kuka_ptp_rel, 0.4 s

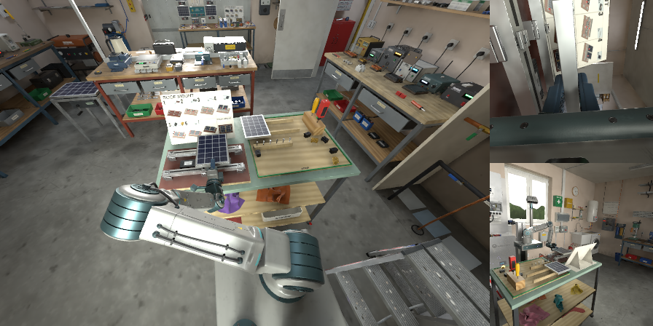R joints -74 65 -38 130 48 -67 -62, 556 204 114, 100 -3 -2, 2 0 100, 17. Torso joints 610. Base. Camera 0 137 738, 64 -11 -76, -17 -99 0

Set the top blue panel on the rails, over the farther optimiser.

PTP_REL {A1 -6.18, A2 0.47, A3 3.21, A4 -11.78, A5 14.50, A6 5.57, A7 -15.43}
GRIP(0.2)
